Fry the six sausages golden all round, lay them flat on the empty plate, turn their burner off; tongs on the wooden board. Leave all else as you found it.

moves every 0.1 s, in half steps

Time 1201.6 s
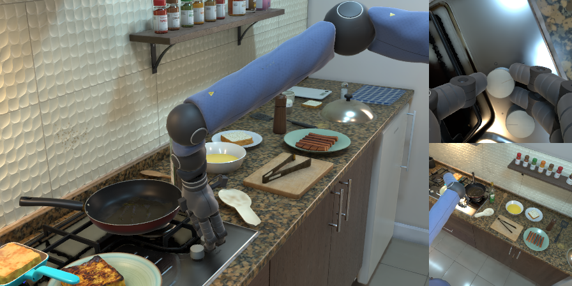C521 R491675532513596525551515415024t500474676i515519678m485522678e573546539

Rt500499500i500501500m500501500
Rt500498500i500502500m500502500
Rt500497500i500504500m500503500
Rt500496500i500504500m500504500
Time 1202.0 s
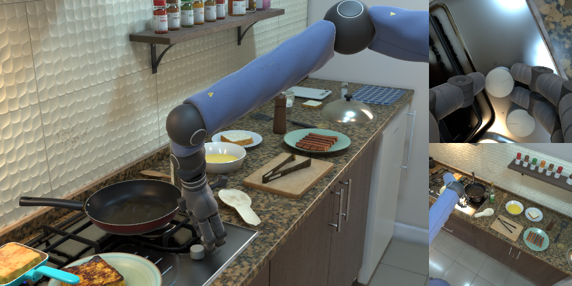C521 R490675532514596525550515415029t500471676i515521678m485523678e573546539

R502496498t500493500i500512500m500508500
Rt500495500i500510500
Rt500499500i500507500m500506500
hold
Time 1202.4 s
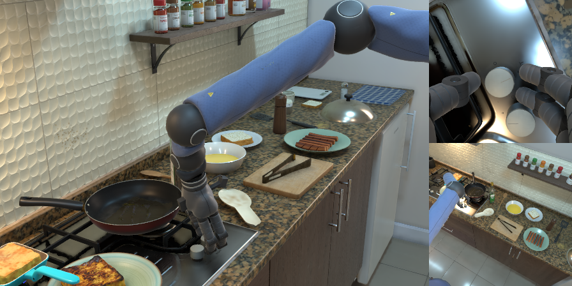C521 R491675532514596525550515415044t500465676i515532678m485531678e573546539

hold
hold
R502494498
R502482498500496500500
R500464498500492500500
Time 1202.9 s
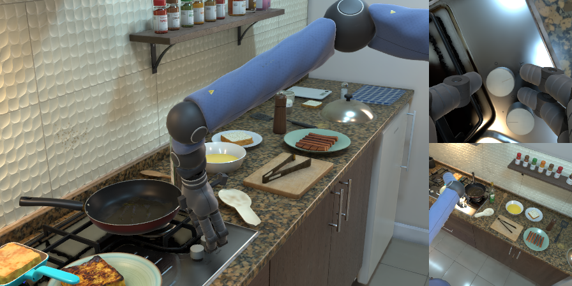C521 R491673532514596525551515415043t500467676i515532678m485532678e573545539

R502438498502486500500
R505422497502482500500
R503432496500486500500
R501454496498490500500e501466490
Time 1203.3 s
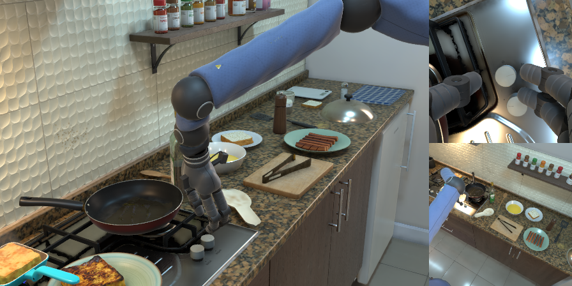C521 R491660532510596527559516421043t500467676i515532678m485532678e576534542

R501478496e498478486
R500490498e496494487
Re495510493
hold
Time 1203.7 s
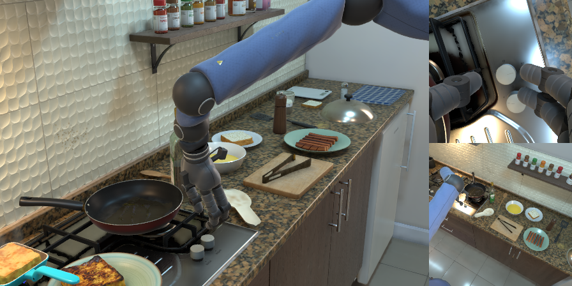C521 R490657532510596526561515422043t500467676i515532678m485532678e577530541

R502494498
R503482496
R503464496
R498438498e504468488
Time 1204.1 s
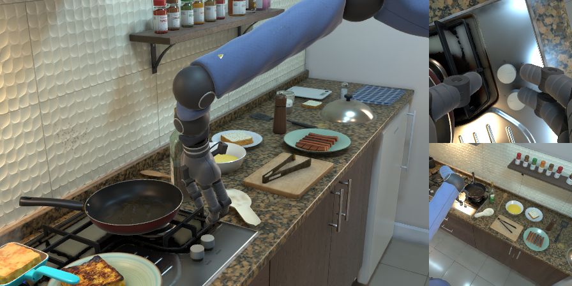C521 R491652532510596526561515422043t500467676i515532678m485532678e577528541

R492424501499502504500t500496500i500504500m500503500e506448483
R477438507493508509500e510462497
R464462515488514514500t500497500
R450482523485516520500
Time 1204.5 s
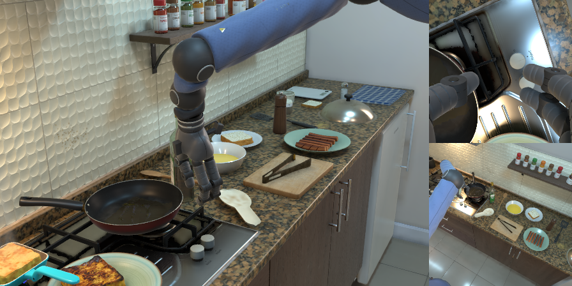C521 R484641534503598520554515417050t500463676i515535678m485535678e580519542

R444492527483518524500
R444494527482518526500
R444492525482518526500
R445494521482518526500
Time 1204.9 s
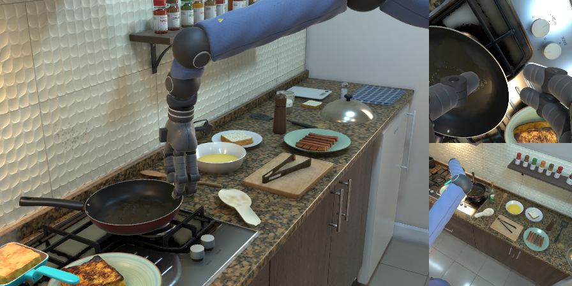C521 R471640540488599508540512409050t500463676i515536678m485535678e584524553

R442494522482518526500
R442494524482518526500
R444496525482518526500
R446496523482518526500e513540536
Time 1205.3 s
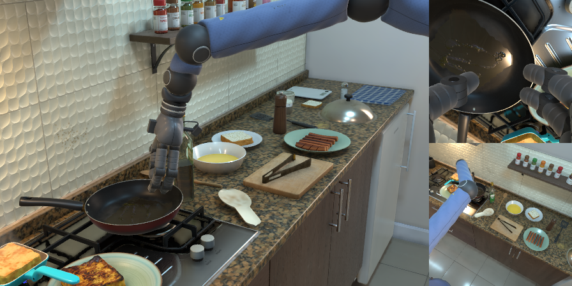C521 R458640545472596498526506404050t500463676i515536678m485535678e588531562

R451496521483516524500
R464494513487512518500
R481496507492508511500
R490496501497504508500
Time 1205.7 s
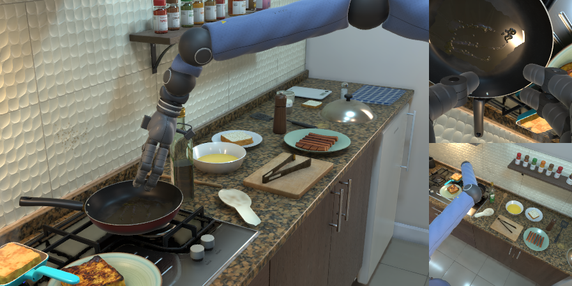C521 R450639548461592493517500402050t500463676i515536678m485535678e591536567

hold
hold
hold
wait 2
R503498496
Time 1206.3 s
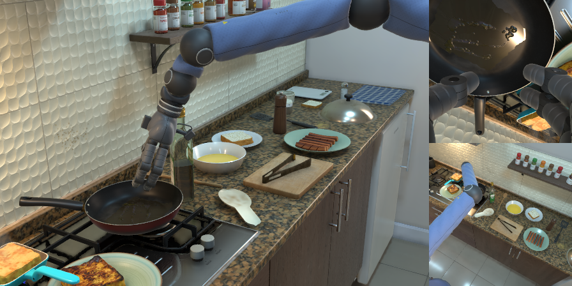C521 R450639548460591493517500402050t500463676i515536678m485535678e591536568

R503498494
hold
hold
hold
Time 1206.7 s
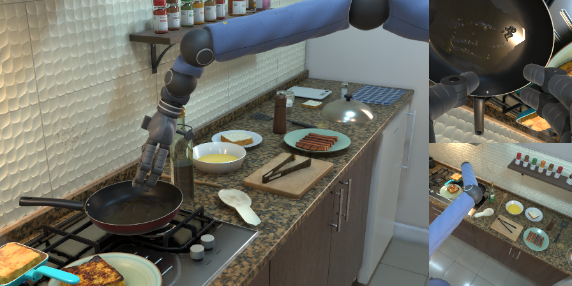C521 R450639548460591493517500402050t500463676i515536678m485535678e591537568

B502501500
B507503500
B515505500
B523508499
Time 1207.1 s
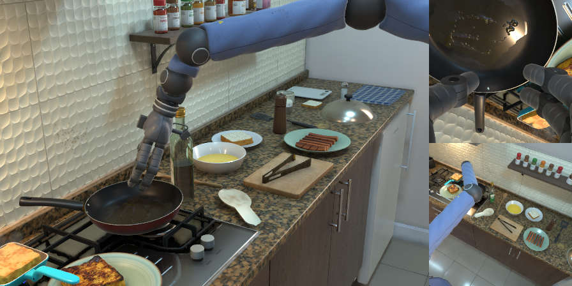C521 R448639548460591493517500402050t500463676i515536678m485535678e588537568

B530510499
B535512500
B538513500
B540514499
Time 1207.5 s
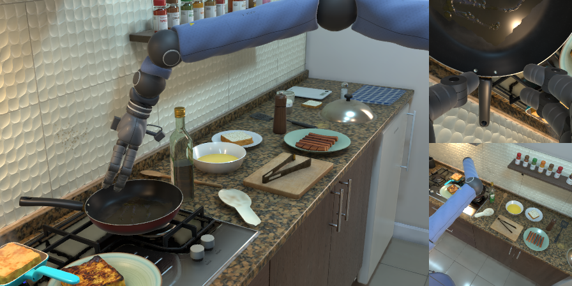C521 R429640549460592493517500401050t500463676i515536678m485535678e572537569

B538513499
B535512500
B531511500
B525509500
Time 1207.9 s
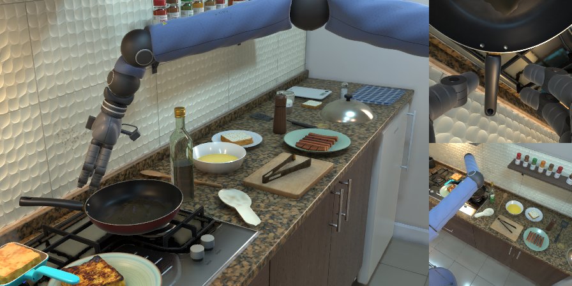C521 R414640550460592493517500401050t500463676i515536678m485535678e557536570

B518506500
B509503500
R504494499
hold
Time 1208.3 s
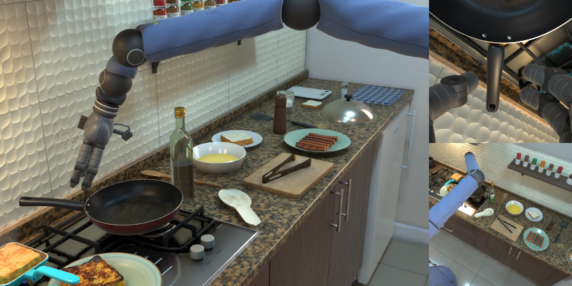C521 R411639551460591493517500401050t500463676i515536678m485535678e552536571

hold
hold
hold
hold
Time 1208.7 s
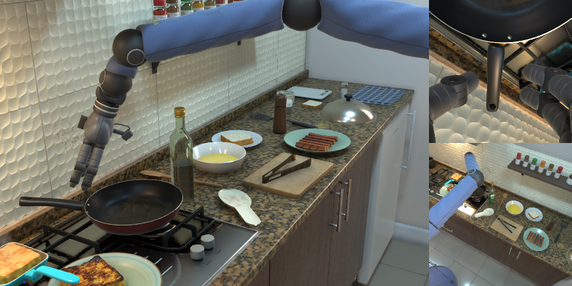C521 R411639551460592493517500401050t500463676i515536678m485535678e552537570

hold
hold
R492500497i500499500
R478508497500502498500t500504500i500497500m500497500
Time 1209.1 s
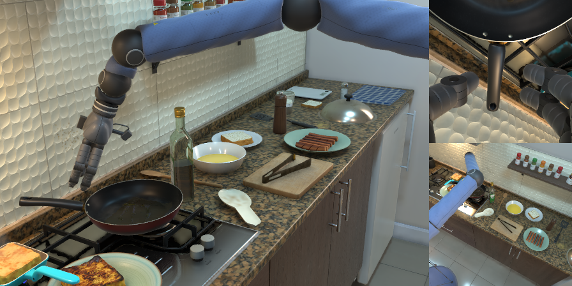C521 R409640551460592493517500401050t500463676i515535678m485535678e551537570

R454520494t500500501i500499500m500500501
R438528495503504496500t500501500m500499500
R438536495t500499500m500501500
R447538493502504498500
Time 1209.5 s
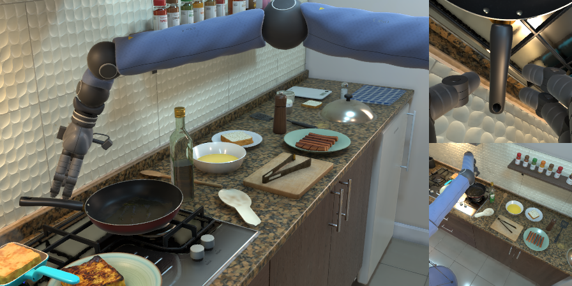C521 R397647550463593494515500401048t500464677i515534678m485534678e540545553

R468538496
R486536496
R498528502
R500518498
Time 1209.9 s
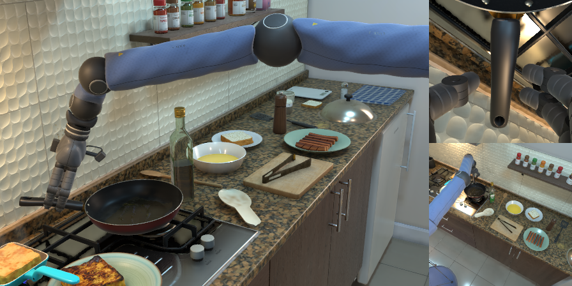C521 R393655551463593495514500401048t500464677i515534678m485535678e534553544

R501506496
hold
hold
Rt500504500i500496500m500496500
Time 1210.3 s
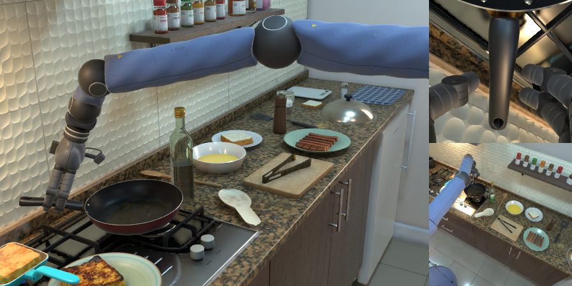C521 R392655550463593495514500401048t500464677i515534678m485535678e534554543

Rt500505500i500495500m500495500
Rt500505500i500495500m500495500
Rt500505500i500495500m500495500
Rt500505500i500495500m500495500
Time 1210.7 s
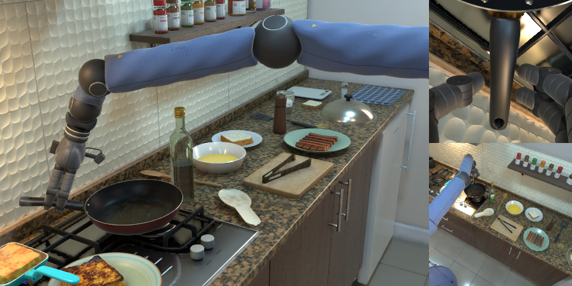C521 R392655550463593495514500401036t500470677i515528678m485529678e534554543

Rt500505500i500495500m500495500
Rt500505500i500495500m500495500
Rt500505500i500495500m500495500
Rt500505500i500495500m500495500
